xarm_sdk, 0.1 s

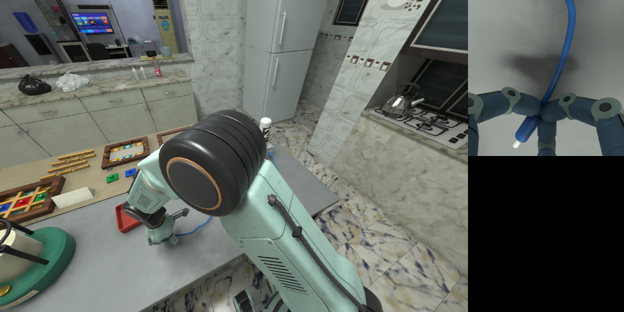R 355 306 41, -1 0 -100, -91 41 1, 3, tips 0 -15 132, 2 2 132, -8 6 131. Base. Camera 50 175 678, 66 -31 -68, -42 -91 0
arm.set_servo_cartesian([355.4, 305.6, 41.5, 179.6, -0.1, -114.2])
arm.set_gripper_position(17)
arm.move_thumb(0.0, -15.0, 132.1)
arm.move_index(1.9, 2.1, 132.1)
arm.move_middle(-8.5, 5.9, 130.8)
base.move(0.0, 0.0, 0.0)

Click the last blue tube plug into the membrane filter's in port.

arm.set_servo_cartesian([390.1, 282.7, 50.5, 180.2, -0.5, -129.2])
arm.set_gripper_position(4)
arm.move_thumb(0.0, -3.0, 125.1)
arm.move_index(-13.1, -7.9, 119.1)
arm.move_middle(1.8, -1.2, 122.1)
base.move(-0.1, 0.0, 0.0)
